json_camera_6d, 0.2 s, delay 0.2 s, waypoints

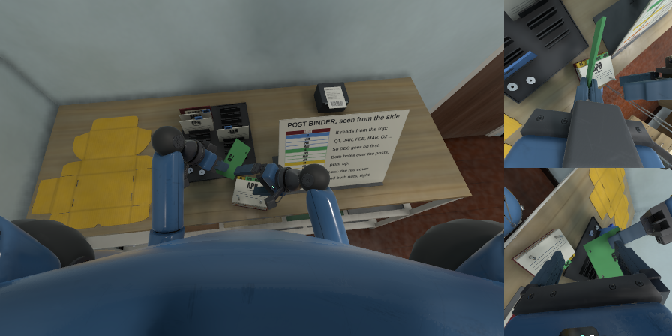R -12 42 721, -76 7 65, -54 -63 -56, 94. L -93 -5 739, 49 26 83, 72 41 -56, 7. Base. Head 0 66. Camera 855, 0 -41 -91
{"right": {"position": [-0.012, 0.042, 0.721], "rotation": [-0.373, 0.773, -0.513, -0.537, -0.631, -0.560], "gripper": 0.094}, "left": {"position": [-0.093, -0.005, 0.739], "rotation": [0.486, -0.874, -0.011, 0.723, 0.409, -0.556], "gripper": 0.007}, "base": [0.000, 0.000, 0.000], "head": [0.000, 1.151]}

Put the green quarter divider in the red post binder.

{"right": {"position": [-0.038, 0.027, 0.723], "rotation": [-0.151, 0.971, -0.188, -0.645, -0.241, -0.725], "gripper": 0.094}, "left": {"position": [-0.095, 0.048, 0.720], "rotation": [0.155, -0.980, 0.124, 0.738, 0.031, -0.674], "gripper": 0.000}, "base": [0.000, 0.000, 0.000], "head": [-0.001, 1.148]}
